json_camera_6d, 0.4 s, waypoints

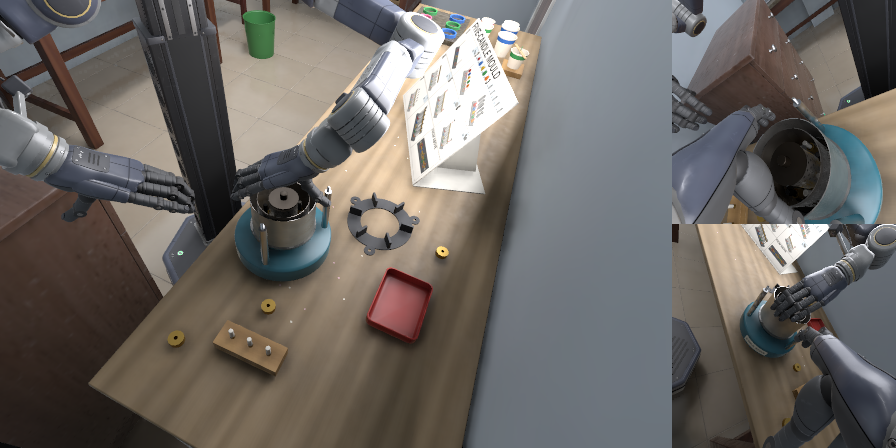R -314 -19 569, -9 63 77, 94 -19 27, 96, tips 15 -36 107, 21 130 107, 4 131 108, -13 131 104, -31 125 84. L -98 -48 685, -10 62 78, 98 18 -2, 96, tips 15 32 110, 21 -126 110, 4 -126 112, -12 -127 108, -30 -122 87. Base. Camera 649, 10 -63 -77
{"right": {"position": [-0.314, -0.019, 0.569], "rotation": [-0.314, -0.752, 0.580, 0.945, -0.187, 0.269], "gripper": 0.096, "thumb": [0.015, -0.036, 0.107], "index": [0.021, 0.130, 0.107], "middle": [0.004, 0.131, 0.108], "ring": [-0.013, 0.131, 0.104], "little": [-0.031, 0.125, 0.084]}, "left": {"position": [-0.098, -0.048, 0.685], "rotation": [0.156, -0.760, 0.631, 0.983, 0.182, -0.023], "gripper": 0.096, "thumb": [0.015, 0.032, 0.110], "index": [0.021, -0.126, 0.110], "middle": [0.004, -0.126, 0.112], "ring": [-0.012, -0.127, 0.108], "little": [-0.030, -0.122, 0.087]}, "base": [0.000, 0.000, 0.000]}

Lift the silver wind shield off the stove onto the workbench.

{"right": {"position": [-0.314, -0.019, 0.569], "rotation": [-0.314, -0.752, 0.580, 0.945, -0.187, 0.269], "gripper": 0.096, "thumb": [0.014, -0.036, 0.107], "index": [0.021, 0.130, 0.107], "middle": [0.004, 0.131, 0.108], "ring": [-0.013, 0.131, 0.104], "little": [-0.031, 0.125, 0.084]}, "left": {"position": [-0.098, -0.046, 0.689], "rotation": [0.156, -0.759, 0.632, 0.983, 0.182, -0.023], "gripper": 0.096, "thumb": [0.015, 0.027, 0.114], "index": [0.021, -0.121, 0.114], "middle": [0.004, -0.121, 0.116], "ring": [-0.012, -0.122, 0.112], "little": [-0.028, -0.117, 0.092]}, "base": [0.000, 0.000, 0.000]}
